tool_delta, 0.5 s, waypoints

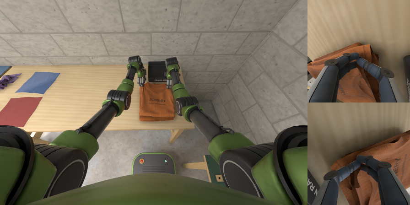R 134 700 596, 1 93 -38, -11 -37 -92, 0, tips 0 -4 141, 12 5 144, -12 7 145. L -100 700 620, 1 94 -34, 45 30 84, 0, tips 0 5 141, 12 -8 145, -12 -7 144. Base. Head 0 58. Camera 771, 0 85 53, 100 0 0

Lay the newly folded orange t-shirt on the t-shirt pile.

R501476498503500500500t500515492i500488494m500484493 L499500508t500485492i500515493m500514494 B500500500
